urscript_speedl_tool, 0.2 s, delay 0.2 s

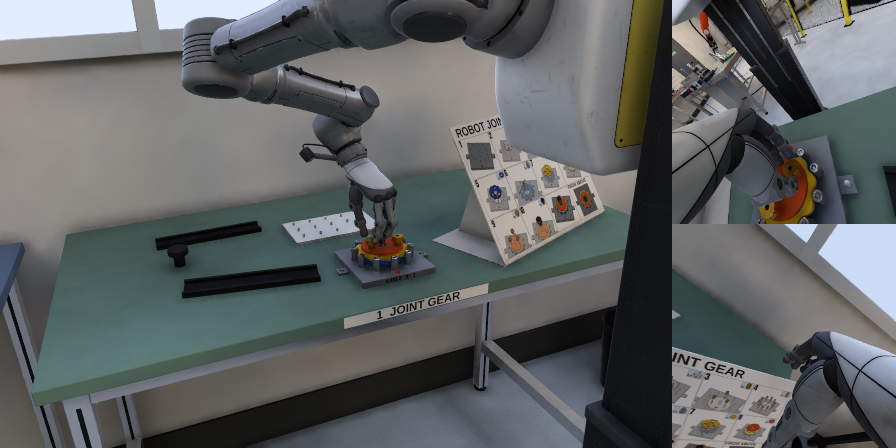R 501 161 1271, 0 100 0, -35 0 94, 104, tips 9 -10 133, 25 112 135, 7 113 135, -11 113 131. L 48 435 1030, -1 100 0, -68 -1 73, 22, tips 16 -32 134, 26 -71 135, 6 -70 135, -11 -45 64. Base. Camera 514, -2 37 93, 100 5 0

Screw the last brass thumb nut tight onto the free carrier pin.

speedl(in_tool([0.002, 0.000, -0.001, 0.00, 0.00, 0.00]), a=5) # right
rq_move(0) # right
set_thumb([0.000, 0.000, 0.000]) # right
set_index([0.000, 0.000, 0.000]) # right
set_middle([0.000, 0.000, 0.000]) # right
set_ring([0.000, 0.000, 0.000]) # right
speedl(in_tool([0.001, 0.001, 0.000, 0.03, 0.01, -1.82]), a=5) # left
rq_move(195) # left
set_thumb([0.000, 0.000, 0.000]) # left
set_index([0.000, 0.000, 0.000]) # left
set_middle([0.000, 0.000, 0.000]) # left
set_ring([0.003, 0.002, 0.005]) # left
set_base([0.000, 0.000, 0.00])
